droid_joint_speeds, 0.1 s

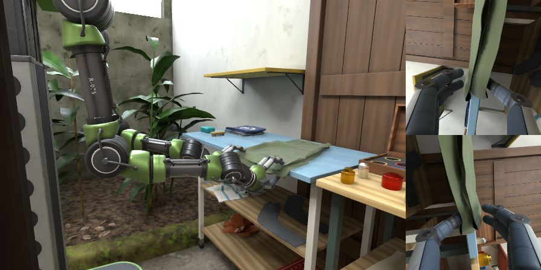R joints 11 -1 88 32 -38 -40, 667 -247 798, 97 20 10, -10 -2 100, 32, tips 0 -25 145, 12 24 147, -12 24 147. L joints -38 8 77 -46 -45 60, 646 -40 796, 99 0 11, 11 0 -99, 33, tips 0 25 145, 12 -26 146, -12 -24 147. Torso joints 538. Base. Camera 84 -906 1073, 40 90 -18, 92 -40 0

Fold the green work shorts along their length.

[0.00, 0.00, 0.02, -0.01, -0.02, 0.01, 0.82, 0.000, 0.014, 0.000, 0.000, -0.014, 0.000, 0.000, -0.014, 0.000, 0.00, -0.01, 0.04, 0.03, -0.03, -0.04, 0.80, 0.000, -0.014, 0.000, 0.000, 0.011, 0.000, 0.000, 0.014, 0.000, 0.000, 0.000, 0.000, 0.00]
